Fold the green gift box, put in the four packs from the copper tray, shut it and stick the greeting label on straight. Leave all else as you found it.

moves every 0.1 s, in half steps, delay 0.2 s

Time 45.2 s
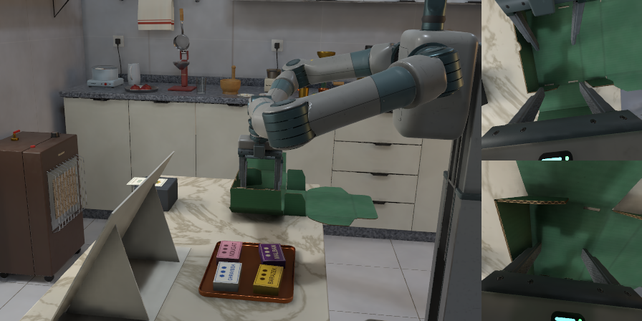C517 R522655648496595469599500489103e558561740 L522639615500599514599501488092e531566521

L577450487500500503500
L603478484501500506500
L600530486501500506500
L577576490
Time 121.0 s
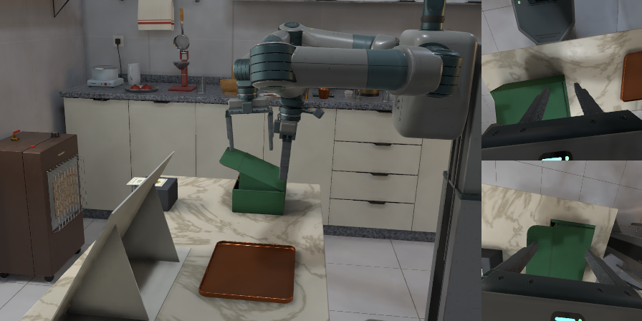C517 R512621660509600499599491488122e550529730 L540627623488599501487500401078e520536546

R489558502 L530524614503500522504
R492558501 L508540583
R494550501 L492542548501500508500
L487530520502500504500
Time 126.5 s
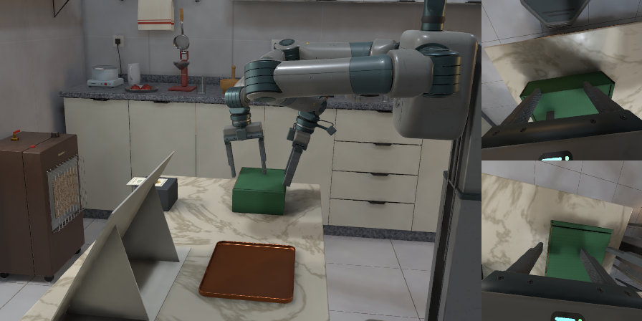C517 R512641661518598498598482488096e548543725 L543638646473596503488500401109e519548575

hold
hold
R497466500 L497478498e498476493
R496426499500504503500 L495446494501496498494
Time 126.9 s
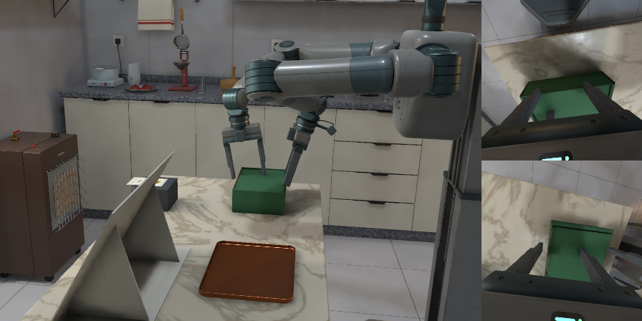C517 R512641661519598498597481488096e548544725 L543638646473596503488500401109e519548575

R493410500496528495500 L485426477508478496500
R497426498493556482500 L481426459515458496494
R498452499490578473500 L472442440522440494500
R491466498488588469500e511512526 L461454431523432492493
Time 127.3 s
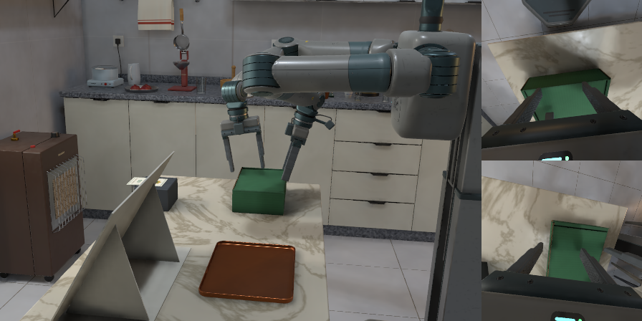C517 R511630661521598494595478476095e549538728 L541629643475597504498504400097e519541569

R490474500487592468500e515514531 L456460428524430491500
R489476502487594468500 L456462428523430489493
R489478502487594468500 L459462427523430489500
R486476505487594468500 L462460427521428488493
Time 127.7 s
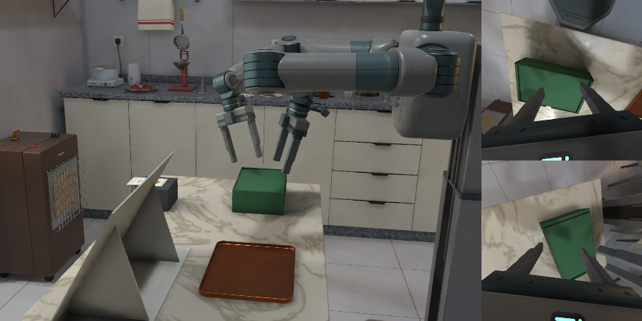C517 R509625661530591473565460435095e551540733 L534622631477597508537516409083e520540548

R484478508487592468500 L461460429520428487500
R481480516488592466500 L458462429518428486493e530492398
R476482519486590462500 L453464433516428485500e532490409
R471484526484588458500 L449466438516428485493e532492419
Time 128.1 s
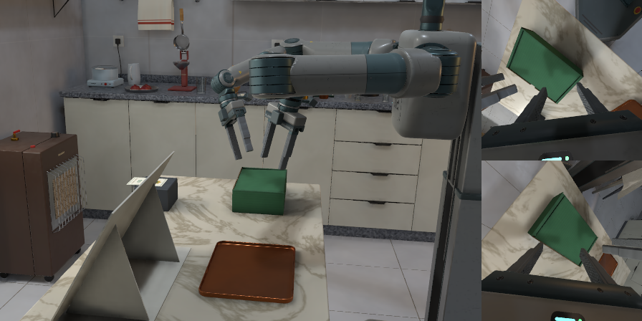C517 R506621662526583451514446417095e557542742 L527615619481597511572522434069e524540529

R465486531480586453500 L444468444515428483500
R459488539478582449500 L439472448512428484493
R455490544476582448500 L432474454512428484500
R452490552476580448500 L428478459509428484493
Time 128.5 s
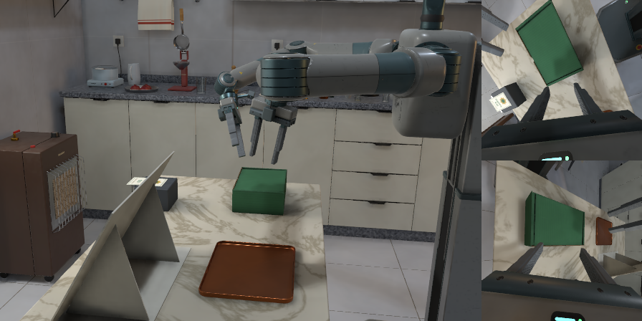C517 R500619667516571432458442430095e563546750 L517610609485598512594518472055e530539516

R451492553476580448500 L422480465509426484500
R448492556476582448500 L418482469506426485493
R451494556478582446500 L416482473505426484500
R452492562476582448495 L416482473503428485493
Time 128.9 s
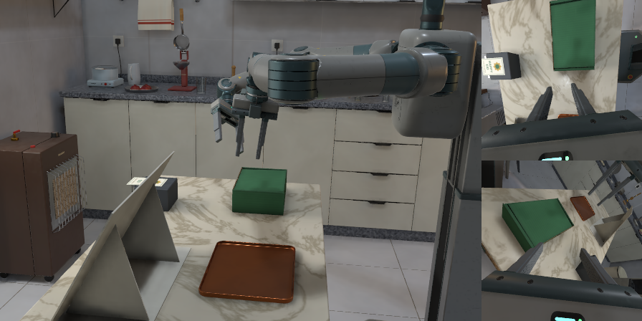C517 R493618674503560420421453462095e569551756 L506607603489599512599510510041e532539512

R454494568473578445500 L416482473502426487500
R456496580469576447488 L416482473501426488493
R455496598462572447500 L415482474500426487500
R454496616454570448489e538532526 L415484474498426489493e481482539
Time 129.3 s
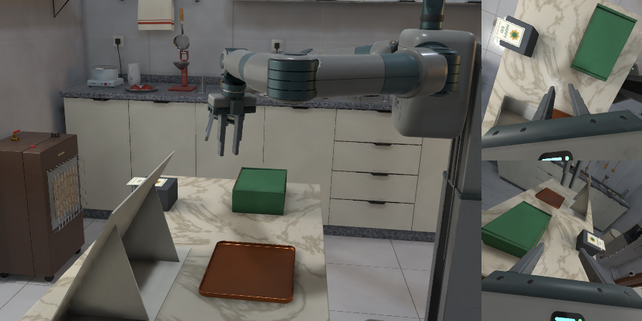C517 R483617687479549415402484515078e576553762 L490604598494599511583499555027e531538514

R458498628448570449500 L415484474497426490500e481478543
R460498635447568451488 L416482473496426492493
R463498637447568451500 L416482473496426492500
R465496638447568451489 L415482470495426494495
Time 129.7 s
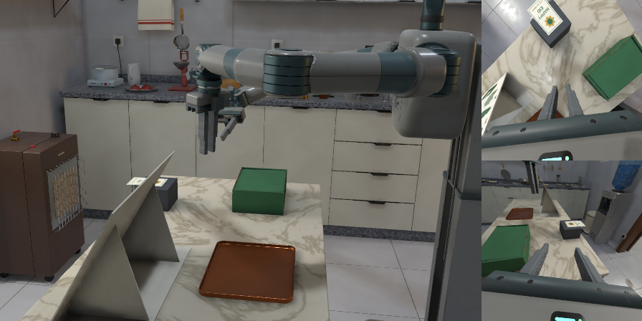C517 R476617707457535417418523552055e583558768 L475602594498600508552495585013e528535521

R466496637448568449500 L414482471494424495500
R465496635448568449488 L416482473492424494493
R465498635448568449500 L416484473492424497500
R467498629450566453500 L421486472491430498500
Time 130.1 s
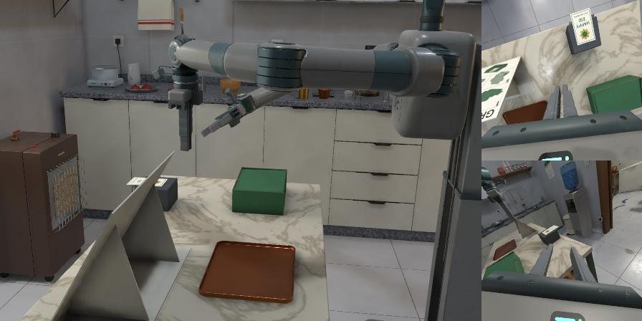C517 R469617731435528429454561565032e590560772 L460599590500600504510496599000e524533530

R477496592464548468500 L444490478493450502500
L472492487496474502500
R499498514
hold
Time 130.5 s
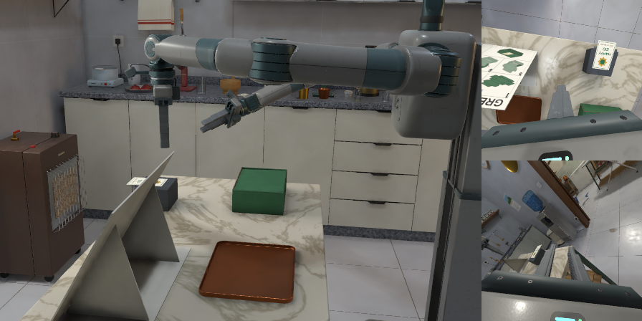C517 R465617748422528444489582557032e593559774 L449597586501600500478500598000e522532540

hold
hold
hold
hold
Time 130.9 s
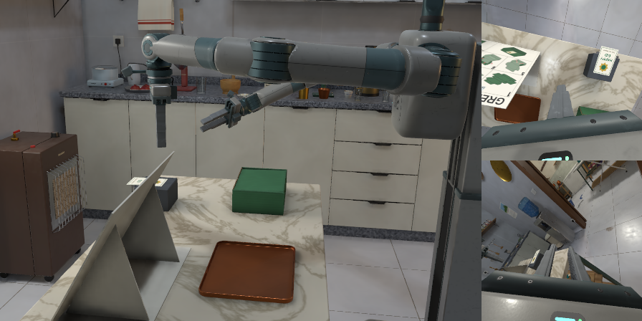C517 R465617748422528445489582556032e594559774 L449597586500600500477500597000e522532540

R501496496
hold
hold
hold
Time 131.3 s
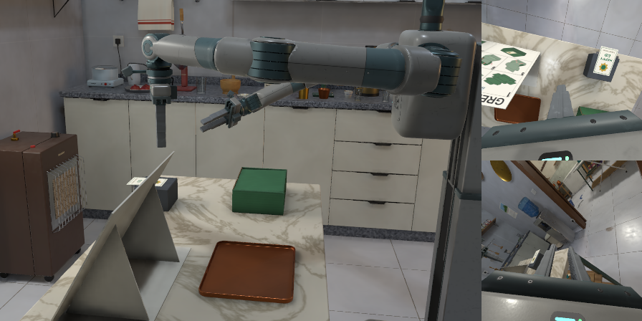C517 R464617748422528445489582557032e593559774 L449597586500600500478500597000e522532540

R502498497
B499496504
B497488510
B495479517
L505496504 B492471524
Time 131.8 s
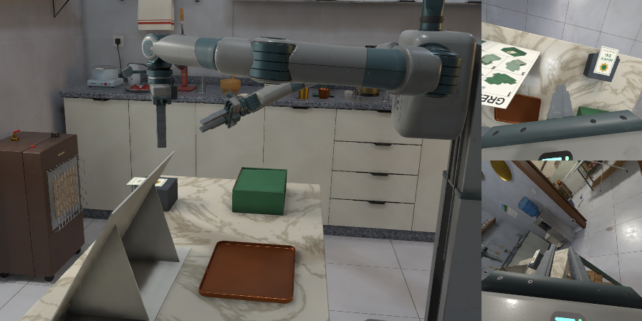C517 R463617747422528444489582557032e592559775 L450597585500600500476500597000e524532540

B490463531
B489456537
B488449542
B487443547
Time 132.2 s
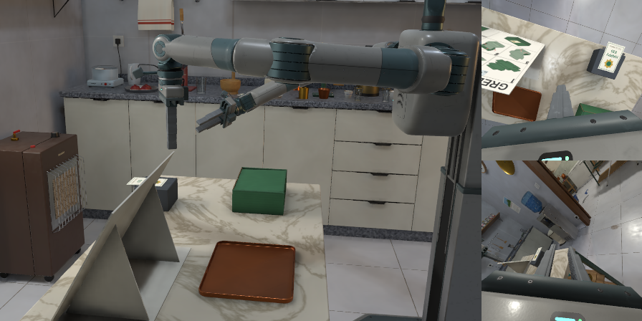C517 R460617745428528437484582555032e585559783 L460597582500600500468500595000e537532543

B486438551
B486435554
B485432556
B485430558
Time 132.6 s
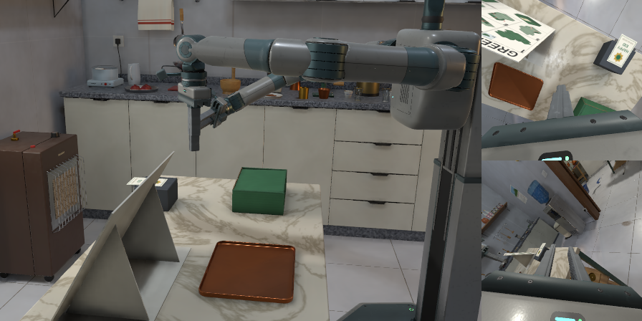C517 R452617738439528426474582552032e571559796 L480597578500600500452500588000e559532552

B484430558
B485431558
R501498498501500498500 B485432557
R502496497 B486435554
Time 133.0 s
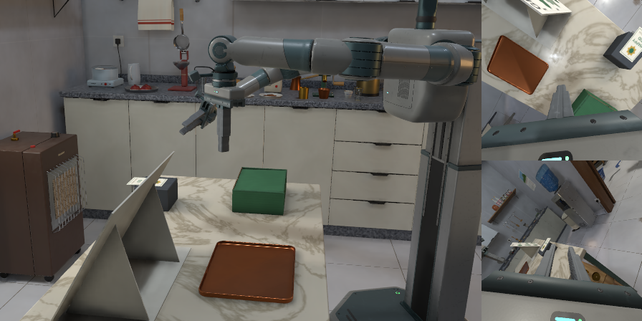C517 R446617732451528417467582547032e553559808 L498597578500600500440500580000e583532565

B486439551
B487444547
B488449542
B489456536
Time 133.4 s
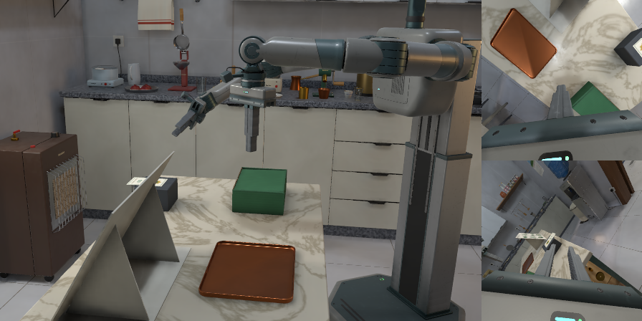C517 R440617723466529410460582541032e535559815 L517597580500600500427500569000e601532580

B491463531
B493471525
B495480517
B497489510
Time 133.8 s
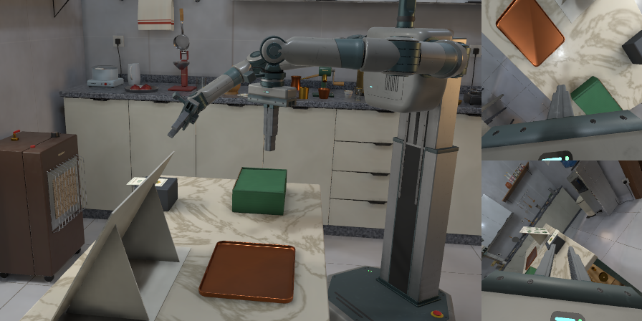C517 R438617719473529408457582538032e523559819 L526597583500600500422500563000e612532591

R504496498 B499495505
B502492507
B505483515
B509473526
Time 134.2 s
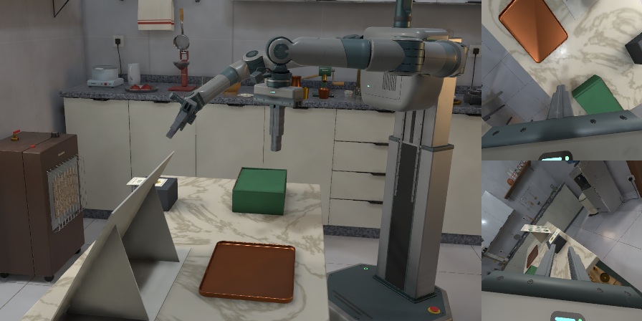C517 R437616716476529407456582537032e520559819 L529597582500600500420500560000e614532593

B512463535
B516455543
B518448550
B520443556
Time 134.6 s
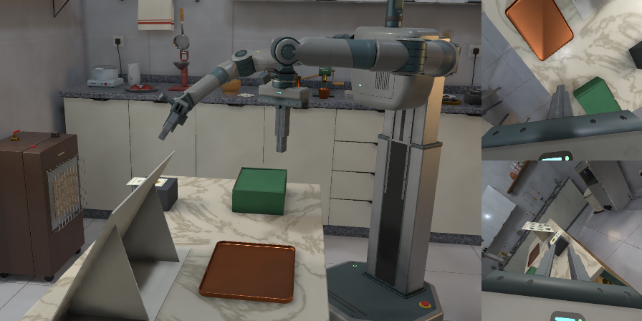C517 R427617703486529405452582532032e501559814 L534597580500600500414500551000e616532599

B522438560
B524436562
B524435563
B523436562
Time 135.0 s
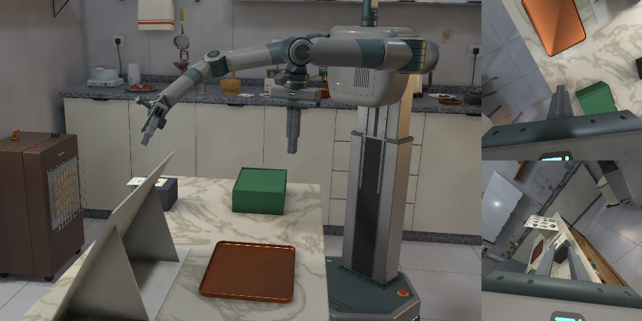C517 R417617682501529404448582524032e469559802 L541597577500600500407500537000e620532610

B522439560
B521443556
B519448551
B515455544
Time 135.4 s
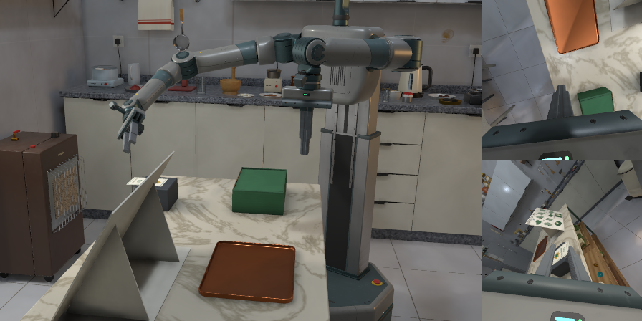C517 R408617653520529406444582513032e439559784 L550597575500600500402500518000e622532621

B512463536
B509472527
B506481518
hold
